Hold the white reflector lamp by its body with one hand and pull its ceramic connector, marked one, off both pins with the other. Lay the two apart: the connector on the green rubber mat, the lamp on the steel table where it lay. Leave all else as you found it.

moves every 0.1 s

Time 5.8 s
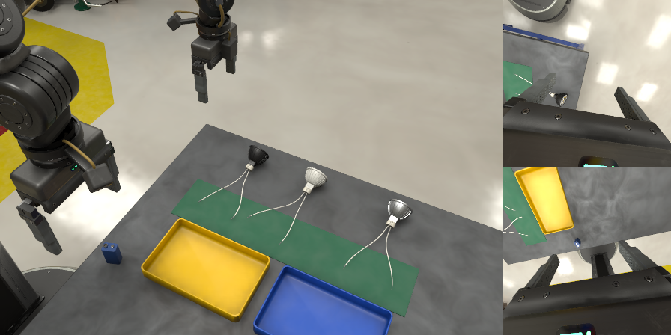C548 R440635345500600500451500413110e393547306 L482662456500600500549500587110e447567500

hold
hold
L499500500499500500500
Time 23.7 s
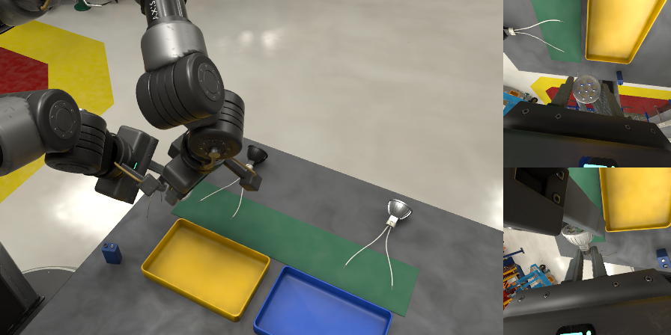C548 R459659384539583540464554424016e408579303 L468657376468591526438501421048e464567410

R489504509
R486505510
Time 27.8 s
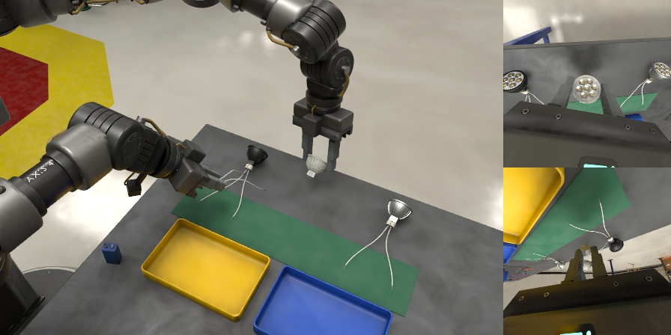C548 R483675394561574528453505588016e413617318 L534680410502598479572484432048e477595450

R489536494500500500500 L500521499
R492526496 L499514499
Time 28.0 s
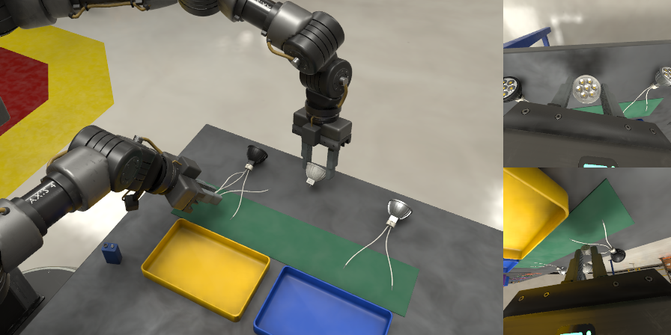C548 R481683393561574528453505588016e412622316 L534685410502598479572484432048e477598449

R496518498 L499510500
R498513500 L500508500
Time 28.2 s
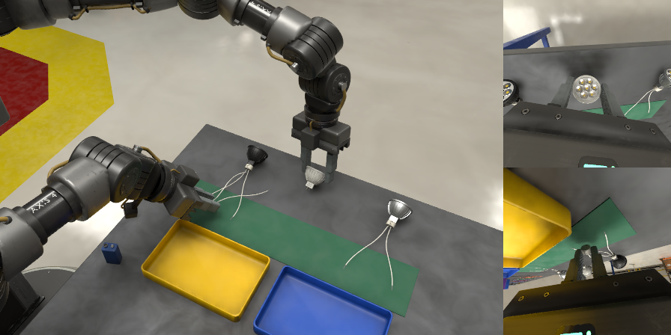C548 R480687392561574528453505588016e412624316 L534687410502598479571483432048e477600449

R499507500 L500505500
hold
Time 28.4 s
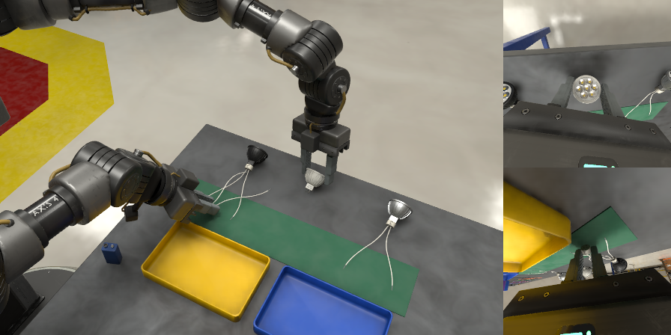C548 R480689392561574528453505588016e411626316 L534689410502598478571483432048e477601449

hold
hold
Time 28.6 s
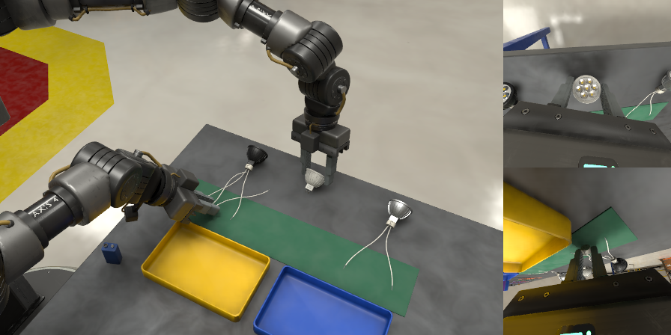C548 R480689392561574528453505588016e411626316 L534689410502598478571483432048e477601449

R500500500500500500515 L499500500500500500517
hold
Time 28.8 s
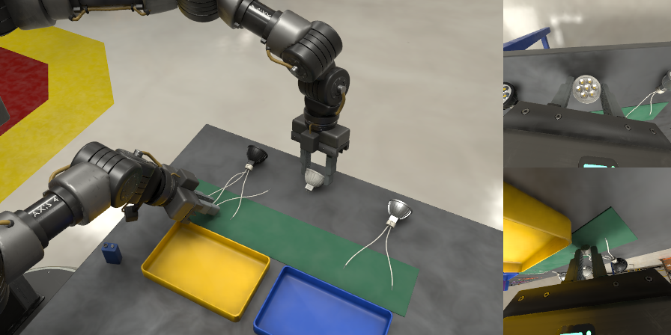C548 R480689392561574528453505588023e411625316 L534689410502598478571483432048e477601449

hold
hold
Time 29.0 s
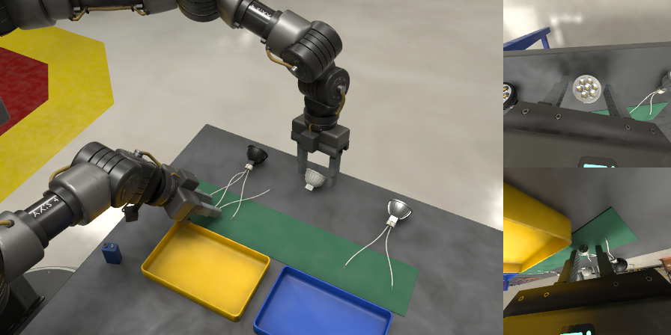C548 R480689392561574528453505588031e411626316 L534689410502598478571483432065e477601449

hold
L500499500
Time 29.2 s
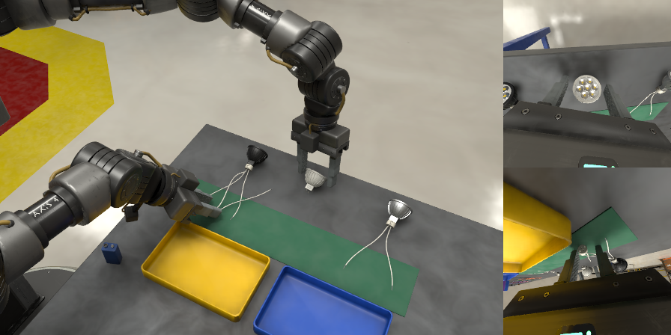C548 R480689392561574528453505588031e411626316 L534689410502598478571483432065e477601449

R500498500 L500498500
R500490500 L500490502e499490502
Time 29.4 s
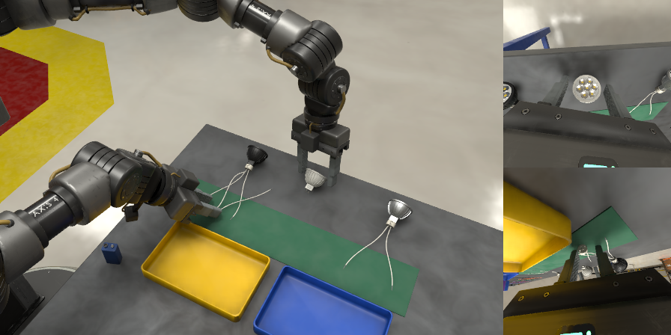C548 R480689392561574528453505588031e411625316 L534689410502598478571483432065e477601449

R500479500 L499480504
R499466500 L499467506
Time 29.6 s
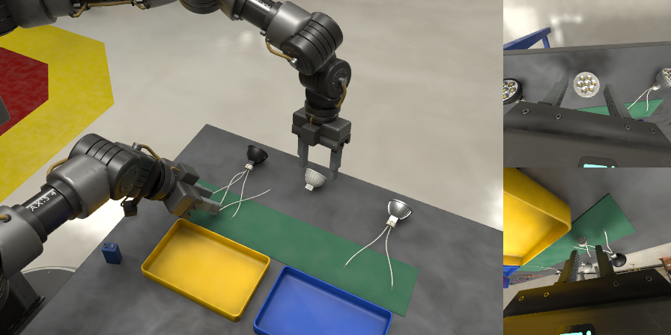C548 R480683392561574528453505588031e412623316 L534683411502598478571483432065e477597450

R499459500 L498459506
R500456500 L499456505
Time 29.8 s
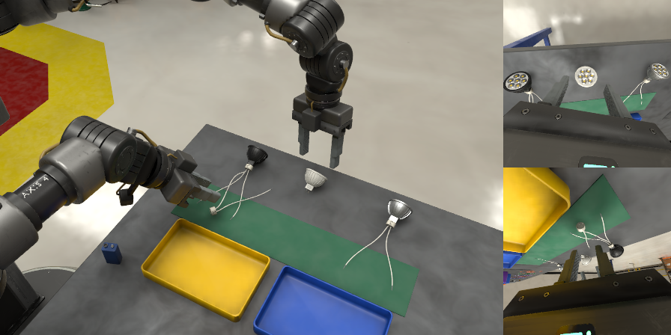C548 R480677392561574528453505588031e413618315 L534677412502598478571483432065e476592452

R500460500 L499459503
R500469500 L500469501
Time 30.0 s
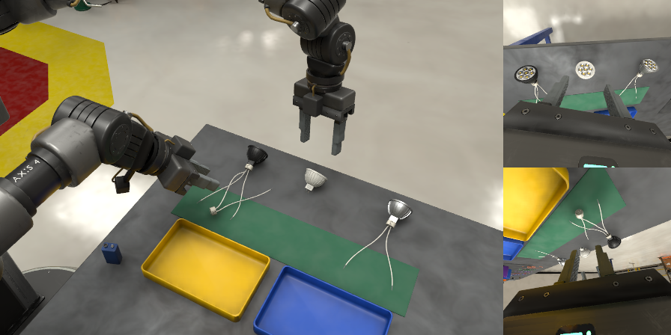C548 R480668392561574528453505588031e413613315 L534668413503598478571483432065e476587453

R500479500 L500479500
R500490500 L500490500
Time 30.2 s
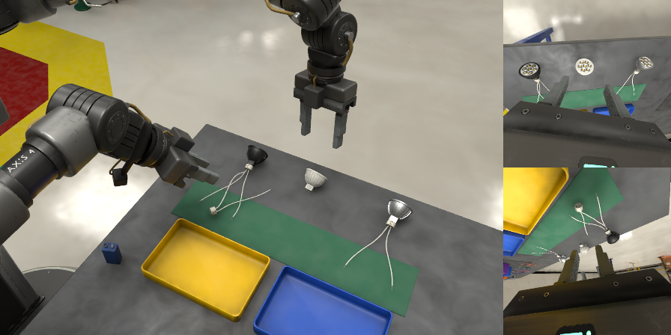C548 R480663392561574528453505588031e414610315 L534663413502598479571483432065e475585452

R500496500 L500496500
hold
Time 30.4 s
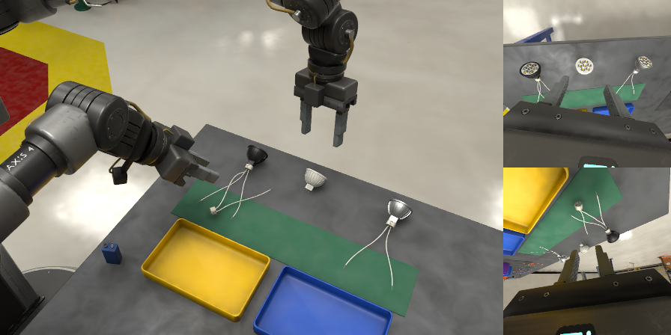C548 R480663392561574528453505588031e414609315 L534663413502598479571483432065e475584452

hold
hold
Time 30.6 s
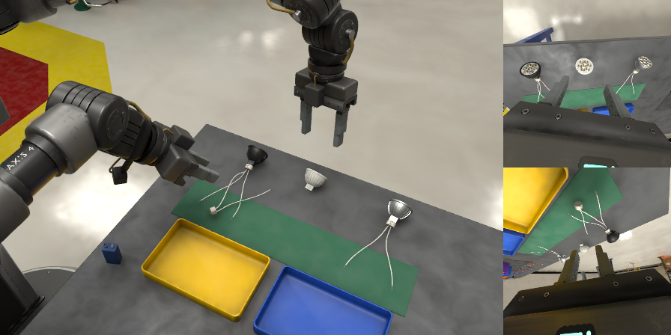C548 R480663392561574528453505588031e414609315 L534663413502598479571483432065e475584452

hold
hold
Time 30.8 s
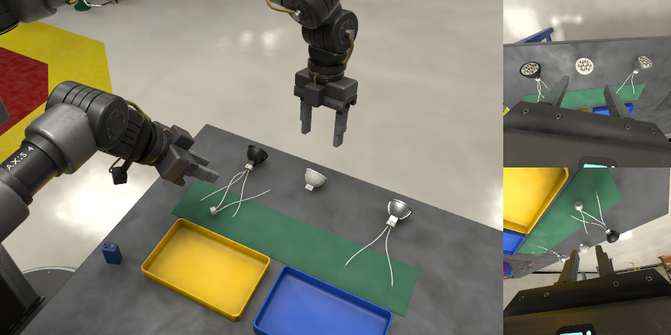C548 R480663392561574528453505588031e414609315 L534662413502598479571483432065e475584452

hold
hold
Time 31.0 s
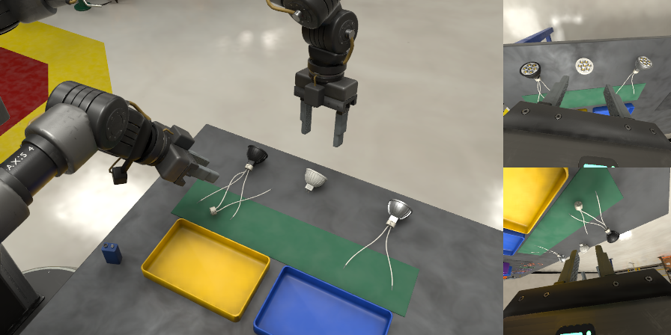C548 R480663392561574528453505588031e414609315 L534663413502598479571483432065e475584452

done
